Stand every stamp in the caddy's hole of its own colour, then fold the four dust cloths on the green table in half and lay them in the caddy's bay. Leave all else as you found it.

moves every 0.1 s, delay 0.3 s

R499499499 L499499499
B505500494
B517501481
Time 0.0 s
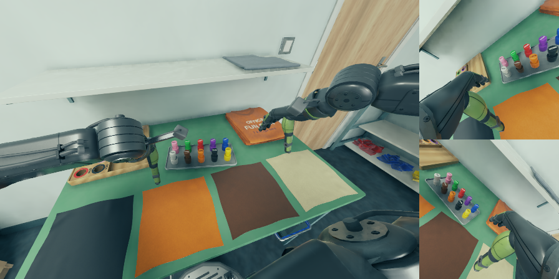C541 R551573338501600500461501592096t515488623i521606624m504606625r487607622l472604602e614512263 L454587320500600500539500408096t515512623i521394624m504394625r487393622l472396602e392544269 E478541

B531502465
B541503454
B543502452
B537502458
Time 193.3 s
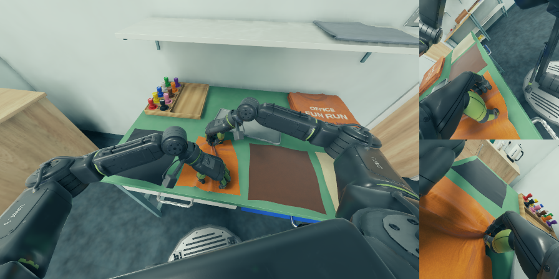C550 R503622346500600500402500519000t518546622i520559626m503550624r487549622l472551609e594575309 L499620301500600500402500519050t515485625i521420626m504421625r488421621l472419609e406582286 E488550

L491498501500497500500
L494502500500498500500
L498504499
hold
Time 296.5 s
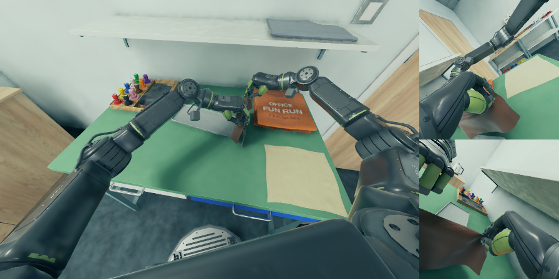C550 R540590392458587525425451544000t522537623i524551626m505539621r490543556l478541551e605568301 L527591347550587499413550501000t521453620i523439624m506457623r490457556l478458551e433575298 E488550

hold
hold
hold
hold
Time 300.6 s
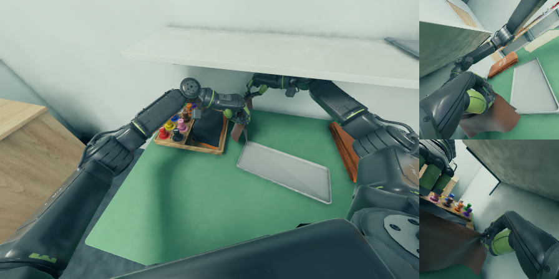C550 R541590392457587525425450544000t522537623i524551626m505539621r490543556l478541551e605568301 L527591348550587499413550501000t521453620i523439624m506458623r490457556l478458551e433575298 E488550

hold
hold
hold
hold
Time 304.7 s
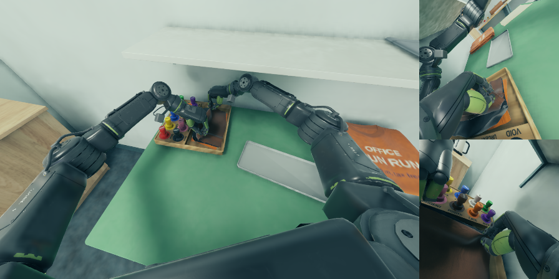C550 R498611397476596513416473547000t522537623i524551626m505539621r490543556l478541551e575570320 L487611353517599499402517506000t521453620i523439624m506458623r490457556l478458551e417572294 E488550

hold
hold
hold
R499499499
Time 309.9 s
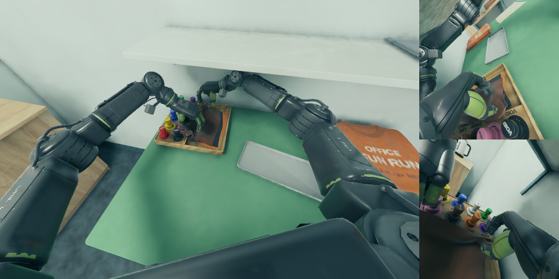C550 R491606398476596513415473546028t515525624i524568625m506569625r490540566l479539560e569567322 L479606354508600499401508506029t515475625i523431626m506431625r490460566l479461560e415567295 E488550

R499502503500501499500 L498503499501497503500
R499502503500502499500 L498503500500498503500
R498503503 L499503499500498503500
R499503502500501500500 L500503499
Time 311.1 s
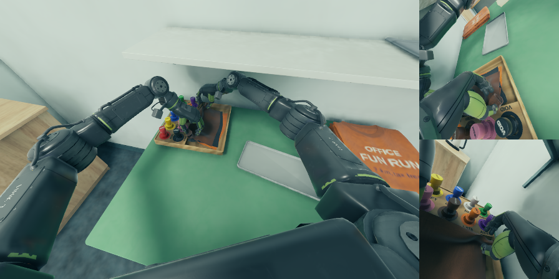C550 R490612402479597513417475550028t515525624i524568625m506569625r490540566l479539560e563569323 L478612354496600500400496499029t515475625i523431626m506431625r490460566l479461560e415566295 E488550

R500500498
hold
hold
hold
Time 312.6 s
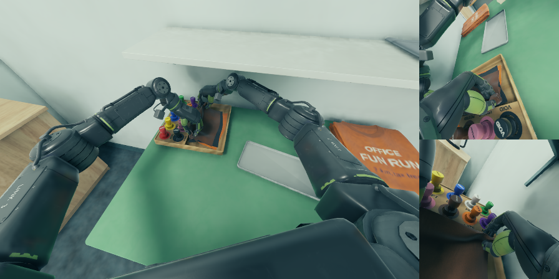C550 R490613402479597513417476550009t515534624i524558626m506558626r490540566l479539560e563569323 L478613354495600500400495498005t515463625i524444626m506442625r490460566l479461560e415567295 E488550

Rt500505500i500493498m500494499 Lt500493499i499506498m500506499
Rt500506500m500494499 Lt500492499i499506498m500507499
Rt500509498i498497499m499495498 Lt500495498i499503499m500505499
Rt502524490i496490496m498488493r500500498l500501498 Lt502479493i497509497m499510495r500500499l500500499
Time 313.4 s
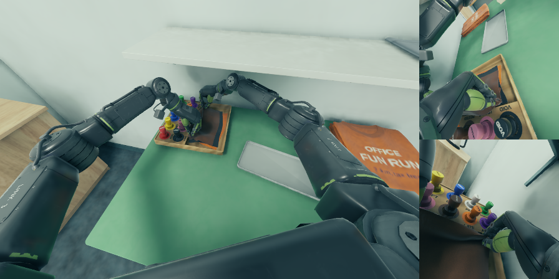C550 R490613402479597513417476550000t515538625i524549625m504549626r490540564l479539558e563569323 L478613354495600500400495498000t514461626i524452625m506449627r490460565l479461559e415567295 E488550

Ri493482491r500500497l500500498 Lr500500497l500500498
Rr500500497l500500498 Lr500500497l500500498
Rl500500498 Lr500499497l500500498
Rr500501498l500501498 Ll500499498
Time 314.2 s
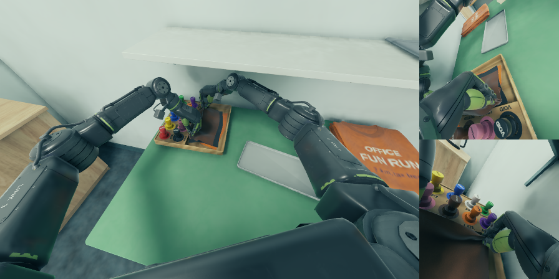C550 R490613402479597513417476550000t516539625i524549625m506549626r491541558l479540552e563569323 L478613354495600500400495498000t514458626i524452625m506448627r490459558l479460552e415567295 E488550

Rr500501499l500501499 Lr499499499l500499499
Rr500501499 Lr500499499
Rr500501499 Lr500499499
hold
Rr500501500
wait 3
R500496499500500501500 L500497498501501499500
R500494499 L501494498501501497500
R501491498500499501500 L502491498500500495500
R501488498501499502500 L502489499500500494500
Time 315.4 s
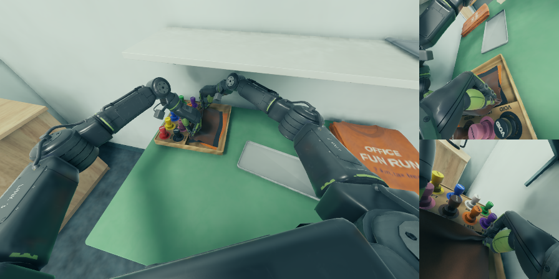C550 R490613402479597513417476550000t516539625i524549625m506549626r490543556l478542551e563569323 L478613354495600500400495498000t514458626i524452625m506448627r490457556l478458551e415567295 E488550

R502486498502499503500 L504487499500501493500
R503485498502499503500 L505485498500501491500i493519490
R506483497502500504500 L507483497500501489500
R510481496502500504500 L508482497500501488500
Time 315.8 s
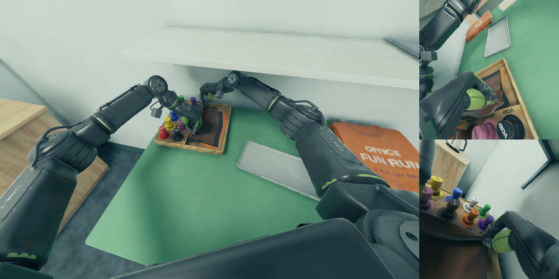C550 R490609402476596514417472548000t516539625i524549625m506549626r490543556l478542551e565568323 L479608354504600500400504499000t514459626i524452625m506448627r490457556l478458551e414567294 E488550

R512481495503500505500 L510482496500500488500e498503499
R514481495503500506500 L511482496500500488500
R516482495503500506500 L512482495500500487500
R517483494503499505500 L514483494500500487500
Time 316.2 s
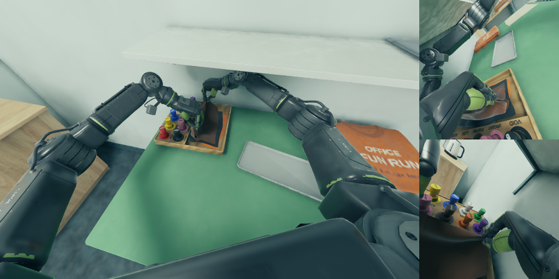C550 R494601401470594517419465547000t516539625i524549625m506549626r490543556l478542551e572568321 L484601353521598500402521500000t513459626i524452625m506449626r490457556l478458551e413569293 E488550

R518484493503499505500e520500492 L514485494500500488500
R518485493503500505500 L515485494500500490500
R519488494503500505500 L517488494500500492500
R519490494502500504500 L518490495500500493500t507456477
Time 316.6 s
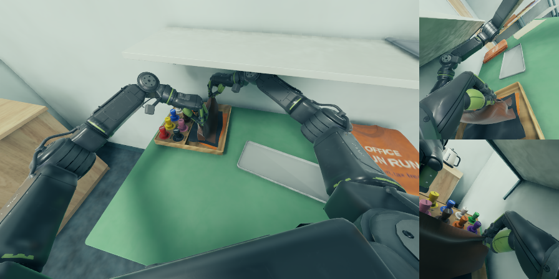C550 R501594400462590521422457545000t516539625i524549625m506549626r490543556l478542551e581568318 L490594352539592501408539500000t513459626i524452625m506449626r490457556l478458551e412572292 E488550

R519492494502500503500 L518493494500500495500
R519493494502500502500 L518493494500500496500
R520493494501500502500 L519493494500500497500
R521493494501500502500 L520494494500500497500e509498504
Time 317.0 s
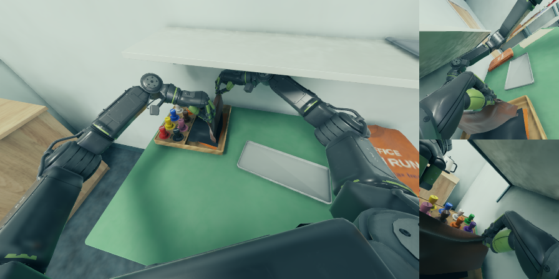C550 R509590398457587525425450543000t516539625i524549625m506549626r490543556l478542551e589570314 L499589350548588500412548500000t513459626i524452625m506449626r490457556l478458551e415575292 E488550

R521495494501500502500 L521495494
R521495494501500502500 L521495495500500498500
R522496495 L521496494500500498500
R522497495500499501500 L521497494
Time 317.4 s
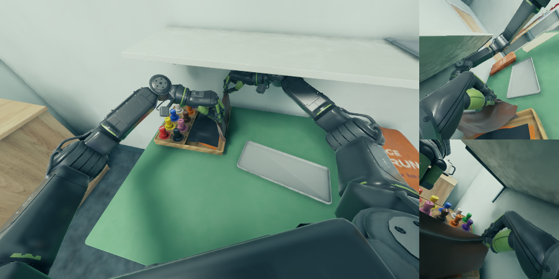C550 R517588396454585526426447543000t516539625i524549625m506549626r490543556l478542551e593570311 L506588349551586500414551500000t513459626i524452625m506449626r490457556l478458551e417575293 E488550

R521498494 L521498494501500499500
R521498494 L521498494
R521498494 L521499494
R521498495e510496492 L521499494500500500500
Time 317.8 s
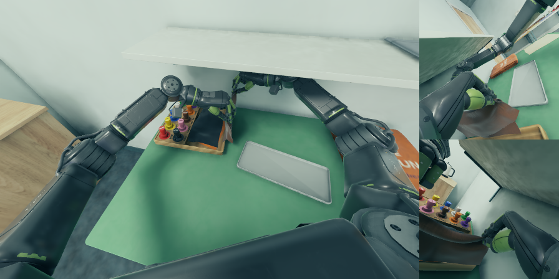C550 R528587394452584526427446542000t516539625i524548625m506549626r490543556l478542551e600571306 L517586346553585500415553500000t513459626i524452625m506449626r490457556l478458551e423576295 E488550

R518500495500500499500 L518499495
R516500496 L516499495
R513499496 L513500496500500501500
R510499496499500499500 L511500496
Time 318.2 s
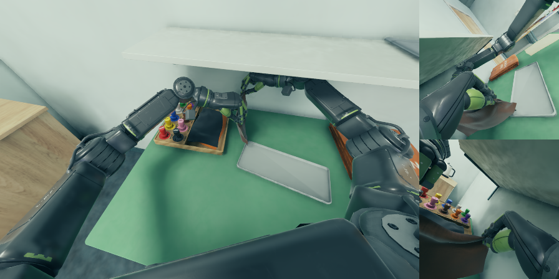C550 R537587393453584527427446542000t516539625i524548625m506549626r490543556l478542551e604570302 L526586345552585500415552500000t513459626i524452625m506449626r490457556l478458551e429575297 E488550

R508499497 L508499497
R506499498 L505499497
L502499498
hold
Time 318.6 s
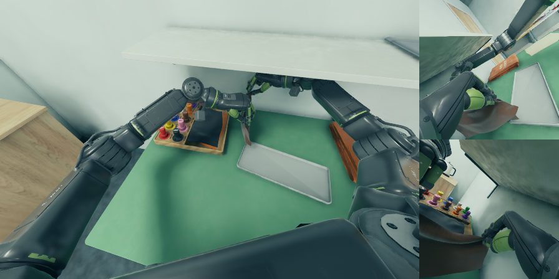C550 R543587392454585526427447542000t516539625i524548625m506549626r490543556l478542551e606569300 L532587344551586500414551500000t513459626i524452625m506449626r490457556l478458551e432575298 E488550

hold
hold
hold
hold
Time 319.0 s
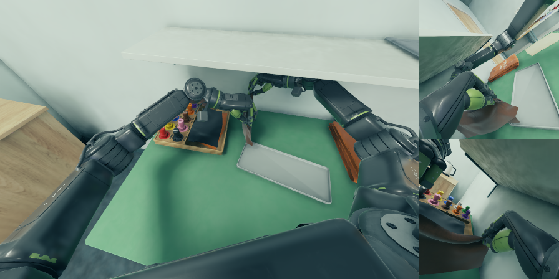C550 R543587392454585526427447542000t516539625i524548625m506549626r490543556l478542551e606569300 L532587343551586500414551500000t513459626i524452625m506449626r490457556l478458551e433575298 E488550

hold
hold
hold
hold
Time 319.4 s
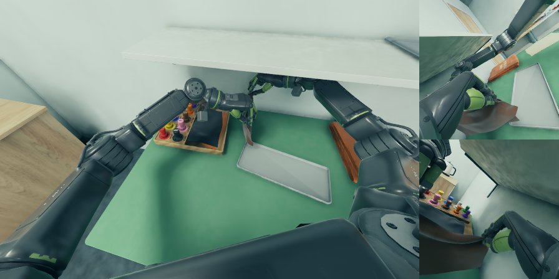C550 R543587392454585526427447542000t516539625i524548625m506549626r490543556l478542551e606569300 L532587343551586500414551500000t513459626i524452625m506449626r490457556l478458551e433575298 E488550

hold
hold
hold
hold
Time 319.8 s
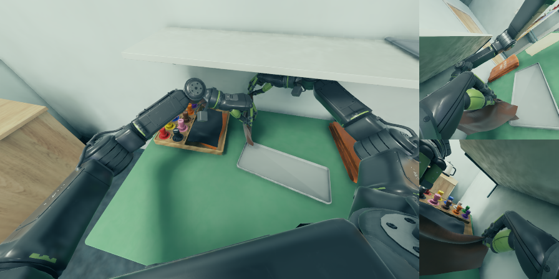C550 R543587392454585526427447542000t516539625i524548625m506549626r490543556l478542551e606569300 L532587343551586500414551500000t513459626i524452625m506449626r490457556l478458551e433575298 E488550

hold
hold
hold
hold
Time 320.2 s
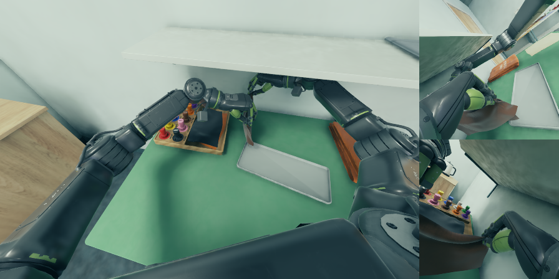C550 R543587392454585526427447542000t516539625i524548625m506549626r490543556l478542551e606569300 L532587343551586500414551500000t513459626i524452625m506449626r490457556l478458551e433575298 E488550

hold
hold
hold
R497499499 L497499499
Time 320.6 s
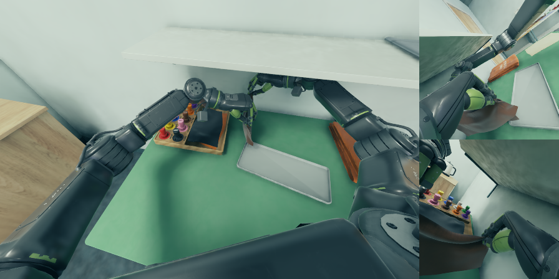C550 R543587392454585526427447542000t516539625i524548625m506549626r490543556l478542551e606569300 L532587343551586500414551500000t513459626i524452625m506449626r490457556l478458551e433575298 E488550

R494499499 L494499500e497496501
R491499499500500499500 L491500500500500501500e495495501
R489500500 L489500501
R486501501500500499500 L487501501500500501500
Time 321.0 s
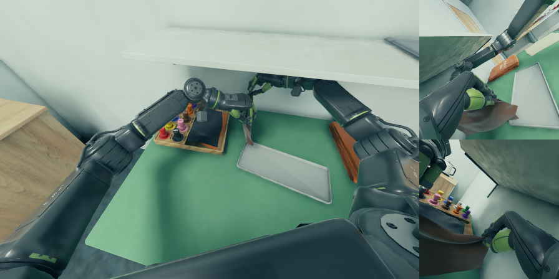C550 R542587392454585526427447542000t516539625i524548625m506549626r490543556l478542551e606570300 L531587344551586500414551500000t513459626i524452625m506449626r490457556l478458551e432574298 E488550

R484502501499500498500 L485502501500500501500
R482503501499500498500 L484503502500500502500
R482503502499501498500 L483503502500500503500
R482504502499500498500 L482504502500500503500
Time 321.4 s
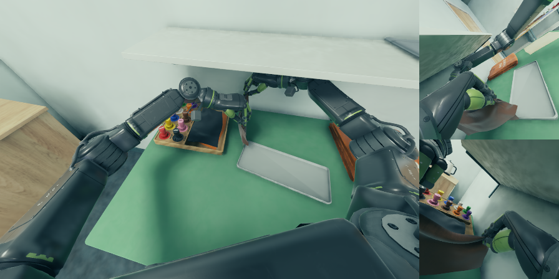C550 R538588392455586525426448543000t516539625i524549625m506549626r490543556l478542551e604570302 L527588345550587500413550500000t513459626i524452625m506449626r490457556l478458551e429574297 E488550

R482505502499500498500 L483505502500500503500
R482507502499500498500 L484507502500500503500
R483507503499500497500 L484508502500500504500
R483509502499500497500 L484509502500501505500
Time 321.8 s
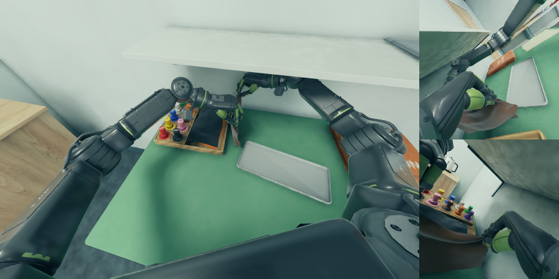C550 R530591394458588523424452544000t516539625i524549625m506549626r490543556l478542551e600570306 L519591346546589500411546500000t513459626i524452625m506449626r490457556l478458551e425574296 E488550

R484510502498500497500 L484509502501501505500
R483510502498500497500 L485510502501501505500
R483509502499501497500e488498510 L485510502500501505500
R483509502499501497500e488498509 L485509502500501505500
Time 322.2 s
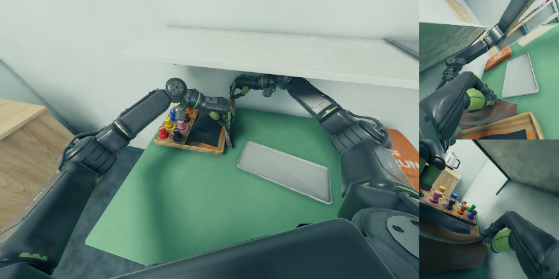C550 R523596395462590521422457545000t516539625i524549625m506549626r490543556l478542551e595571309 L512595347540592500408540501000t513459626i524452625m506449626r490457556l478458551e422574296 E488550

R483508502498500497500e486499509 L485509502500500505500
R483508502498500496500 L485509502500500505500
R483509503498500496500 L484510502500500505500
R483509503499500497500 L484509502501501504500
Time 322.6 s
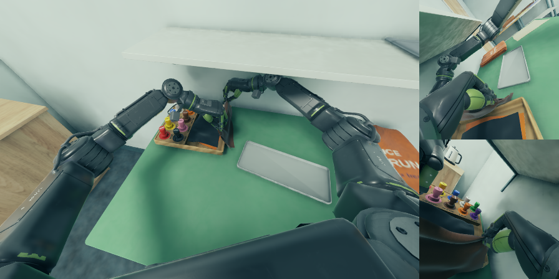C550 R517600396466592519420461546000t516539625i524549625m506549626r490543556l478542551e591570312 L506599348534594499406534502000t513459626i524452625m506449626r490457556l478458551e421573295 E488550

R483509502499500497500 L485509502501501504500
R483508502498500497500 L485508502500501505500e497495500
R483507502498500497500 L484508502500501505500e497495500
R483507503499500497500 L483507502500501504500e497496500
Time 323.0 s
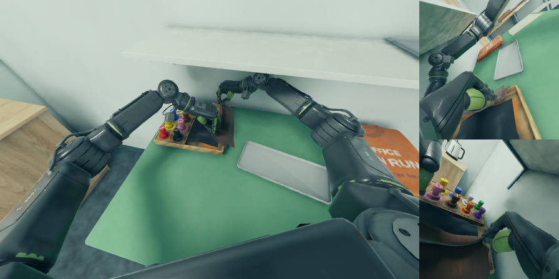C550 R509605398471594517418467547000t516539625i524549625m506549626r490543556l478542551e583570316 L499604350527596500404527503000t513459626i524452625m506449626r490457556l478458551e419573295 E488550

R482506503499500498500 L483507502500501503500
R483505502499499498500 L484505502501501503500
R484505501 L486505502501501503500
R487504501500500499500 L488504502500501503500
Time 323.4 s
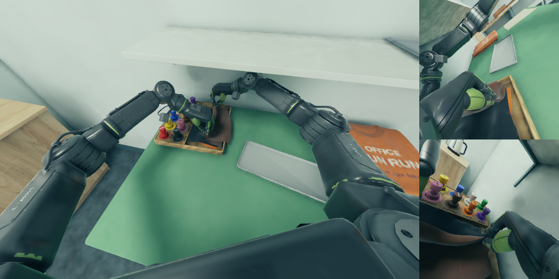C550 R502609399475596514417471548000t516539625i524549625m506549626r490543556l478542551e576570319 L492608351521598499402521504000t513459626i524452625m506449626r490457556l478458551e417571294 E488550

R489503501500500499500 L490503501500501502500
R491501501 L492501500500501502500
R494501500500500499500 L494501500
L497500499
